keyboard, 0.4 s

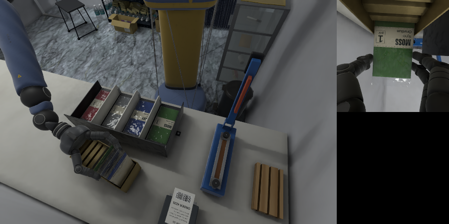R -249 602 185, 82 33 -47, 49 0 87, 93, tips 0 -60 177, 15 57 178, -15 53 178. Base. Camera 756, -4 84 54, 100 5 0

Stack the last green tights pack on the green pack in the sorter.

> r26 x15
